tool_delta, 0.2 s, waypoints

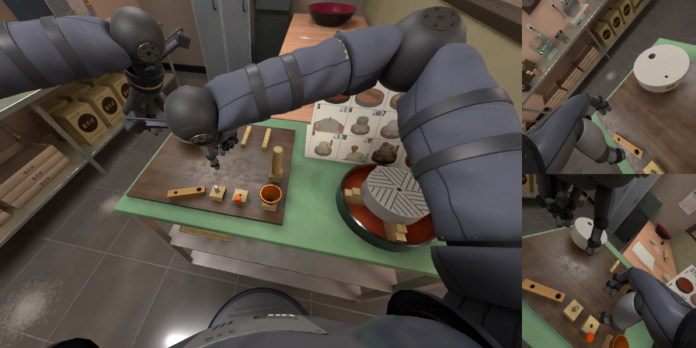R -108 350 328, 0 100 0, 0 0 100, 32, tips 15 23 124, 24 70 126, 6 70 125, -10 40 66, -21 39 60. L -238 312 389, 19 98 -9, 88 -21 -42, 75, tips 15 -2 124, 23 -92 126, 6 -92 125, -10 -40 66, -22 -39 59. Base. Head -7 52. Camera 528, 0 78 62, 100 0 0

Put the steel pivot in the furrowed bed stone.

R499500500500500500501t500500500i500501500m500501500r500500500l500500500 L500500500500500500499t500500500i500500500r500500500l500500500 B500500533
